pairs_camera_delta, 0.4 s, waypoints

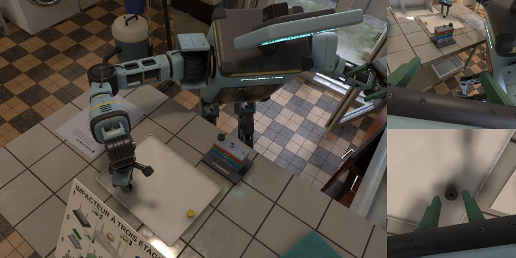R -221 184 995, -6 62 78, -10 77 -63, 41. L 564 -147 1012, -90 39 18, -20 -75 62, 110. Base. Camera 950, 6 -62 -78

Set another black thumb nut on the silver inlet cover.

R: position x=-1 y=+13 z=+17 | L: position x=+0 y=+0 z=+0 | base forward=+0 left=+0 turn_left=+0.0
